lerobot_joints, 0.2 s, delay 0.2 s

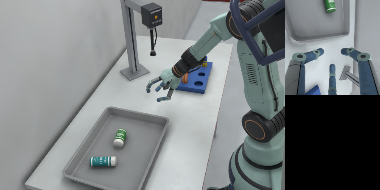R joints 41 3 132 83 31 -70, 399 -205 149, 65 3 -76, 59 -66 47, 52, tips 0 -34 147, 30 17 147, -30 17 146. Torso joints 235. Camera 176 775 950, 22 -75 -63, -97 -21 -8
{"j1.pos": 40.6, "j2.pos": 2.6, "j3.pos": 132.2, "j4.pos": 83.1, "j5.pos": 31.5, "j6.pos": -70.0, "grip.pos": 37, "thumb_x.pos": 0.0, "thumb_y.pos": -34.4, "thumb_z.pos": 146.5, "index_x.pos": 29.6, "index_y.pos": 16.8, "index_z.pos": 146.7, "middle_x.pos": -29.6, "middle_y.pos": 16.8, "middle_z.pos": 146.4, "t1.pos": 235.2}

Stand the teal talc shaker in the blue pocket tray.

{"j1.pos": 26.5, "j2.pos": 4.7, "j3.pos": 133.4, "j4.pos": 97.3, "j5.pos": 28.1, "j6.pos": -73.3, "grip.pos": 37, "thumb_x.pos": 0.0, "thumb_y.pos": -34.5, "thumb_z.pos": 146.5, "index_x.pos": 29.7, "index_y.pos": 16.9, "index_z.pos": 146.6, "middle_x.pos": -29.7, "middle_y.pos": 16.9, "middle_z.pos": 146.3, "t1.pos": 235.2}
